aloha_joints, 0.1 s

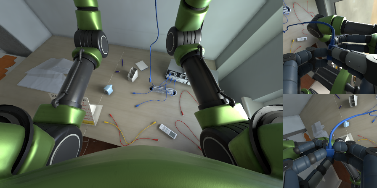R joints -9 87 108 50 -112 -166, 515 -4 1598, 31 53 -79, -48 -63 -61, 11, tips 0 -14 129, 12 14 131, -12 13 130. L joints -4 84 77 119 -99 156, 500 1 1597, -37 -69 -62, -42 -47 77, 5, tips 0 11 129, 12 -11 130, -12 -10 130. Torso joints 633. Base. Head 0 62. Camera 100 0 1620, 47 0 -88, 0 -100 0
[-0.061, 1.465, 1.336, 2.077, -1.721, 2.720, 0.04, 0.000, 0.011, 0.129, 0.012, -0.011, 0.130, -0.012, -0.010, 0.130, -0.165, 1.513, 1.876, 0.867, -1.947, -2.898, 0.09, 0.000, -0.014, 0.129, 0.012, 0.014, 0.131, -0.012, 0.013, 0.130, 0.633, 0.000, 0.000, 0.000, -0.001, 1.081]

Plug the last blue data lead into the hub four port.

[-0.061, 1.464, 1.336, 2.077, -1.721, 2.720, 0.00, 0.000, 0.007, 0.127, 0.012, -0.006, 0.128, -0.012, -0.006, 0.128, -0.165, 1.513, 1.877, 0.867, -1.947, -2.897, 0.00, 0.000, -0.009, 0.126, 0.012, 0.009, 0.129, -0.012, 0.010, 0.129, 0.633, 0.000, 0.000, 0.000, -0.002, 1.081]
